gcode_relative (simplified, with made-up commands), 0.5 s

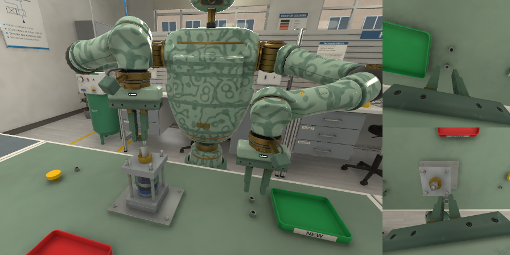R 506 -100 172, 0 0 -100, 21 -98 0, 12. L 467 191 47, 0 0 -100, -1 -100 0, 28. Base. Camera 858 111 351, -91 -21 -37, -24 97 2

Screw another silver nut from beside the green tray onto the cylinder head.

T1 G91 G1 X1.9 Y-0.3 Z-19.2 A-0.5 B-0.1 C0.0 S0.1
